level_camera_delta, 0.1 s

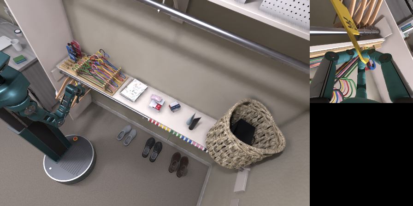R -494 1254 918, -36 58 73, -72 -67 18, 11, tips 0 -16 152, 8 4 152, -14 8 152. Base. Camera 2320, 11 83 54, 99 -14 0

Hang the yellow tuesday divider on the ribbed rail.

R500500500500500500489t500503500i487493492m503498499 B506500500
